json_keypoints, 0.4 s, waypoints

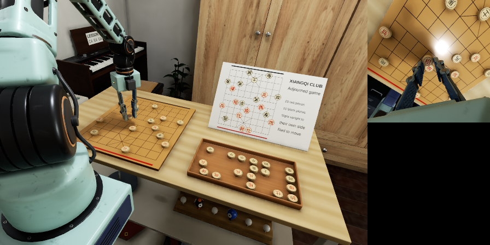R 518 166 845, 0 -1 -100, 84 -55 0, 29. Base. Camera -115 -260 1306, 80 23 -55, 32 -95 6
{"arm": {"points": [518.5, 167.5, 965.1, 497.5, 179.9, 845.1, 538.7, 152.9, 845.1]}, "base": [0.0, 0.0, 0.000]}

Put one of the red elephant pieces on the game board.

{"arm": {"points": [534.5, 218.5, 939.1, 528.3, 226.5, 819.1, 540.4, 210.2, 819.1]}, "base": [0.0, -0.1, 0.000]}
